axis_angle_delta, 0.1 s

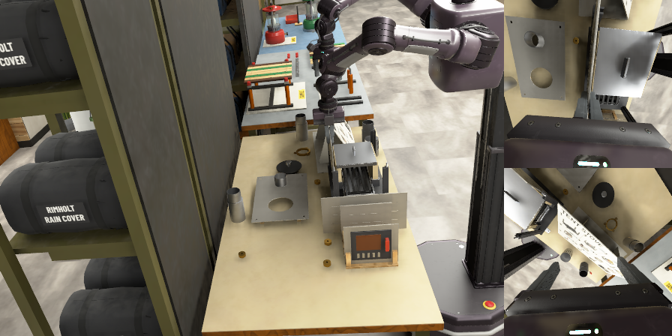R 492 -301 389, 0 0 -100, 74 -67 0, 110. L 512 52 264, 0 0 -100, -100 0 0, 3. Base. Camera 568 1658 1061, 14 -87 -48, -99 -8 -14

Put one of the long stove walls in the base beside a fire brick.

right position: 0.0 0.0 0.0
left position: -0.1 0.1 -3.1; rotation: 0.17 -0.82 0.54 0.1; gripper: 0.0
base: 0.0 0.0 0.0
